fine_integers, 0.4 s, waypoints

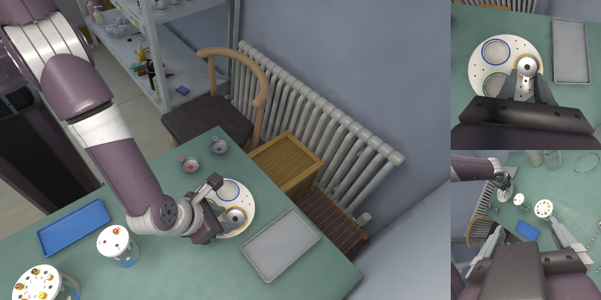R 369 -61 1104, 37 65 -66, 59 -72 -38, 94. L 521 350 882, 8 59 -80, 99 -12 1, 36. Camera 717 196 1476, -48 37 -80, 60 80 2
36917,-6124,110444,-23429,-6288,-7727,9400,52099,34958,88168,-19786,-17518,-6665,3599

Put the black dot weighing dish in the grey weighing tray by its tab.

36902,-6153,110434,-23425,-6301,-7738,9400,52131,34933,88198,-19797,-17513,-6687,799
